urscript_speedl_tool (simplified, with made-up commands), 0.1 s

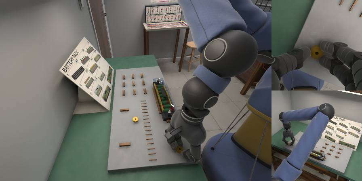R 139 467 225, 0 100 -1, -46 1 89, 14, tips 0 -22 177, 15 15 177, -15 15 178. Base. Camera 1332, -3 64 77, 100 5 0

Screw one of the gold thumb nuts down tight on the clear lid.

speedl(in_tool([0.002, 0.001, -0.028, 0.00, 0.00, 0.00]), a=5)
rq_move(255)
set_thumb([0.000, 0.000, 0.000])
set_index([0.000, 0.000, 0.000])
set_middle([0.000, 0.000, 0.000])
set_base([0.000, 0.000, 0.00])
